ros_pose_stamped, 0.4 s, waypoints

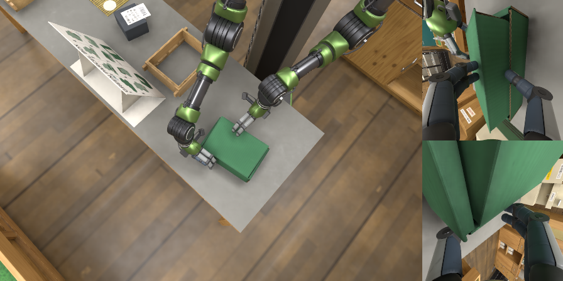R 592 -276 43, 38 67 -64, 24 60 77, 30, tips 0 -24 145, 12 23 146, -12 23 146. L 454 -166 114, 53 -46 -71, -54 46 -70, 45, tips 0 31 145, 12 -32 146, -12 -31 147. Base. Camera 830 -288 1167, -29 1 -96, -12 99 5
right_pose: {position: {x: 0.5918, y: -0.2756, z: 0.0430}, orientation: {x: 0.192, y: 0.885, z: 0.406, w: 0.126}}
right_gripper: {position: 0.0299}
right_thumb: {thumb_x: 0.0000, thumb_y: -0.0242, thumb_z: 0.1452}
right_index: {index_x: 0.0115, index_y: 0.0229, index_z: 0.1464}
right_middle: {middle_x: -0.0115, middle_y: 0.0227, middle_z: 0.1464}
left_pose: {position: {x: 0.4542, y: -0.1657, z: 0.1137}, orientation: {x: -0.386, y: 0.841, z: -0.346, w: 0.157}}
left_gripper: {position: 0.0450}
left_thumb: {thumb_x: 0.0000, thumb_y: 0.0307, thumb_z: 0.1454}
left_index: {index_x: 0.0115, index_y: -0.0320, index_z: 0.1462}
left_middle: {middle_x: -0.0115, middle_y: -0.0309, middle_z: 0.1466}
base: {forward: 0.0000, left: 0.0000, turn_left: 0.000}

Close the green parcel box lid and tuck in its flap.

right_pose: {position: {x: 0.5912, y: -0.2753, z: 0.0434}, orientation: {x: 0.192, y: 0.885, z: 0.406, w: 0.126}}
right_gripper: {position: 0.0302}
right_index: {index_x: 0.0115, index_y: 0.0224, index_z: 0.1463}
right_middle: {middle_x: -0.0115, middle_y: 0.0228, middle_z: 0.1464}
left_pose: {position: {x: 0.4435, y: -0.1601, z: 0.0865}, orientation: {x: -0.386, y: 0.843, z: -0.342, w: 0.156}}
left_gripper: {position: 0.0421}
left_thumb: {thumb_x: 0.0000, thumb_y: 0.0312, thumb_z: 0.1450}
left_index: {index_x: 0.0115, index_y: -0.0270, index_z: 0.1462}
left_middle: {middle_x: -0.0115, middle_y: -0.0297, middle_z: 0.1467}
